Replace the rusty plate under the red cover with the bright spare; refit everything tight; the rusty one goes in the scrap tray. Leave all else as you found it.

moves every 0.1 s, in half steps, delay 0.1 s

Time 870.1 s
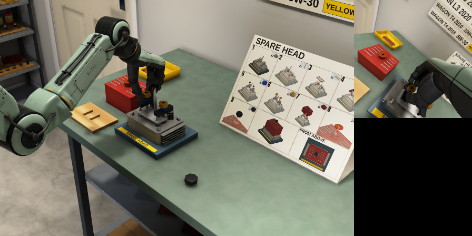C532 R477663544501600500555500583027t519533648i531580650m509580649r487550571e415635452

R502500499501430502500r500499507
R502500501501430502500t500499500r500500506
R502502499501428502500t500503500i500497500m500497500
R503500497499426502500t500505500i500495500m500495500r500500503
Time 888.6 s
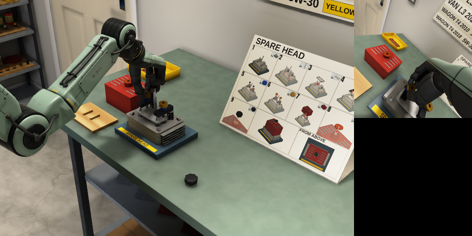C532 R477664544500600500567500574016t519539648i530574649m508574649r487549572e414636453

R499498502500570500500t504520494i499490497m500491497r500501497
R499500502500572500500
R499498502498572499500t504518494m500492497r500501497
R499500502498574499500t503517495i498491498
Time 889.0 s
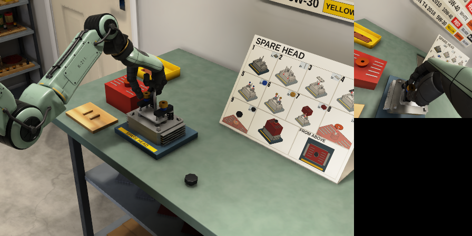C532 R477663544499600501596500528016t519539648i531574649m508574649r487550569e410633459

R499500504498574499500t502513496i499493498m499494497r500501499
R499498502498550501500t501506499i499497499m500498499
R499500502498520501500t501500500i500500499m501500500r500499501
Rt501499500i500501500m501500500
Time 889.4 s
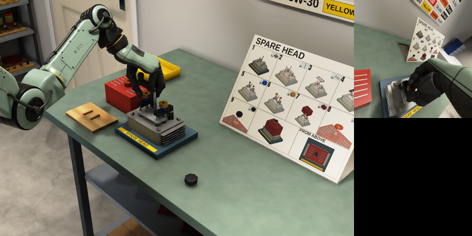C532 R477664544500600500600500491018t518538648i531575649m508575649r487551568e411628468

Ri500501500m500501500
Rt501500500i500501500
Rt500498500i500502500m500502500
Rt500496500i500504500m500504500
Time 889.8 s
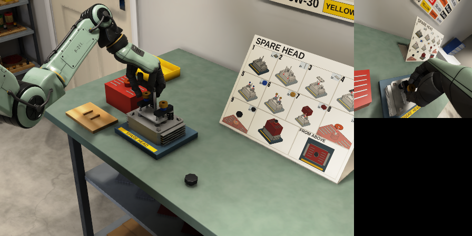C532 R477664545500600500600500491021t519537648i531577650m508577650r487550569e411628468

Rt500497500
R500500500500498500500i500501500
R502500499500474500500t501499500r500499505
R501500498500442500500i499500500r500499507
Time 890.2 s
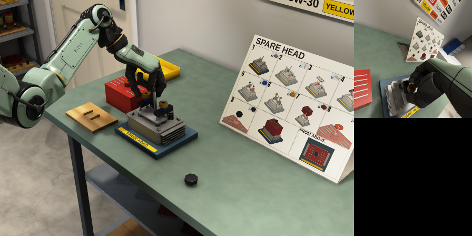C532 R477664545500600499600500500027t519534648i531579650m508580650r487549570e410629466

R501500496502428499500t500498500i500501500r500499507
R499498496502426499500r500500503
R499500498500428500500r500500504
R502500499501430502500
